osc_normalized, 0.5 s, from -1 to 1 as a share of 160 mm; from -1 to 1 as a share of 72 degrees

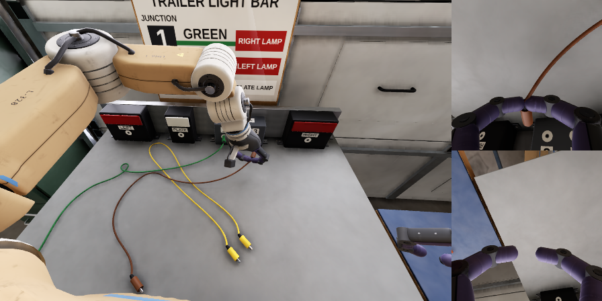R 283 -222 180, 17 0 -99, 0 100 0, 20, tips 0 -18 130, 0 18 130. L 472 84 66, 28 -23 -93, 9 97 -21, 0, tips 0 6 130, 0 -10 130. Base. Head 21 45. Camera 107 28 479, 66 25 -71, 36 -93 0

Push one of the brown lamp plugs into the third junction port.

[0.000, -0.002, 0.000, 0.000, 0.000, 0.000, 0.69, 0.000, 0.000, 0.000, 0.000, 0.000, 0.000, 0.357, 0.014, -0.164, -0.021, 0.004, 0.209, 1.00, 0.000, 0.000, 0.000, 0.000, 0.000, 0.000, 0.000, 0.000, 0.000, 0.000, 0.000]
